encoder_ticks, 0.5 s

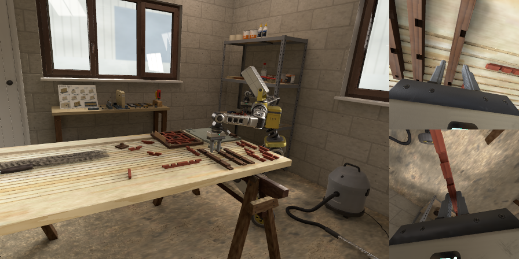R joints 80 125 -65 134 -74 98 -93, 180 -440 862, 0 0 -100, 97 24 0, 13. L joints 97 92 -89 61 -94 97 104, 294 685 814, 0 0 -100, 70 71 0, 40. Torso joints 235. Base. Camera 84 2100 1312, 23 -94 -25, -97 -25 6
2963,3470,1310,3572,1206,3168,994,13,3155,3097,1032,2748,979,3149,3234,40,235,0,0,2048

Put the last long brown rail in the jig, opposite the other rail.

2963,3470,1311,3572,1206,3168,994,0,3100,3099,987,2771,1028,3062,3257,40,235,0,0,2048
